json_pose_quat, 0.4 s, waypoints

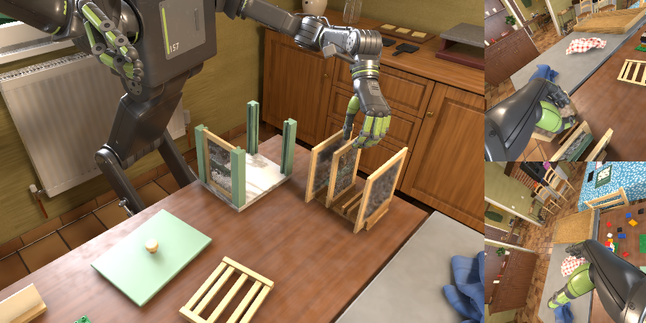R 462 -431 595, 96 14 -22, 3 -90 -44, 96, tips 15 -12 123, 21 106 124, 4 106 125, -13 107 122, -28 104 102. L 590 6 238, -12 -27 -96, -81 58 -6, 24, tips 16 -27 125, 21 -66 125, 4 -66 125, -13 -67 122, -27 -69 109. Base. Camera 781 -734 720, -45 66 -60, 83 56 -1
{"right": {"position": [0.462, -0.431, 0.595], "rotation": [0.188, -0.773, 0.124, -0.594], "gripper": 0.096, "thumb": [0.015, -0.012, 0.123], "index": [0.021, 0.106, 0.124], "middle": [0.004, 0.106, 0.125], "ring": [-0.013, 0.107, 0.122], "little": [-0.028, 0.104, 0.102]}, "left": {"position": [0.590, 0.006, 0.238], "rotation": [0.116, 0.449, -0.881, 0.094], "gripper": 0.024, "thumb": [0.016, -0.027, 0.125], "index": [0.021, -0.066, 0.125], "middle": [0.004, -0.066, 0.125], "ring": [-0.013, -0.067, 0.122], "little": [-0.027, -0.069, 0.109]}, "base": [0.000, 0.000, 0.000]}

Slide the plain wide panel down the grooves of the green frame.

{"right": {"rotation": [0.188, -0.772, 0.123, -0.594]}, "left": {"position": [0.676, 0.042, 0.223], "rotation": [0.114, 0.608, -0.774, 0.133], "ring": [-0.013, -0.068, 0.122], "little": [-0.027, -0.068, 0.109]}}
